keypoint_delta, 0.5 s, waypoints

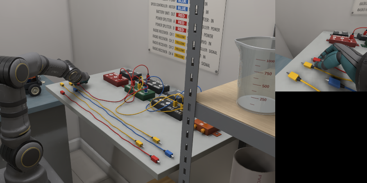R -273 500 1282, -42 71 57, 80 0 60, 4, tips 14 28 104, 13 52 105, 5 37 62. Base. Camera 511, 0 39 92, 100 0 0

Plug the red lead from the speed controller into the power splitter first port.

R505454499516519484508518480t500508497i501492498m500500497 B500500500
